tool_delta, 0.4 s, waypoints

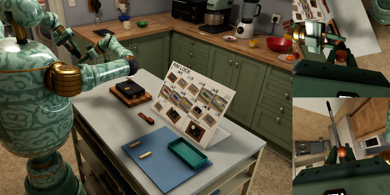R -369 551 1326, -82 56 12, -17 -3 -99, 26. L -401 501 1333, 56 82 -10, -81 57 12, 28. Base. Camera 797, 0 52 86, 100 0 0

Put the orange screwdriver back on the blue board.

R500500500500500500474 L500499500500500500522 B500500500
